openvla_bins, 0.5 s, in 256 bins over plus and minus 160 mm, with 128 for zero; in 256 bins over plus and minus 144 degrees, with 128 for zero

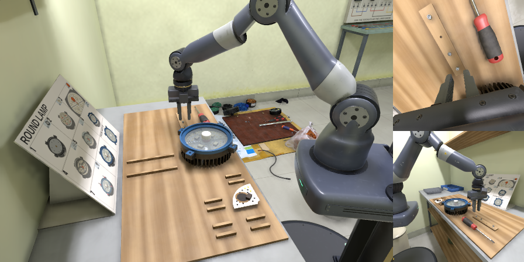R -46 -57 1002, 2 85 52, 100 -5 4, 23. Camera 545, -2 -85 -52

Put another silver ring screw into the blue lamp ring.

128 135 133 128 129 128 53
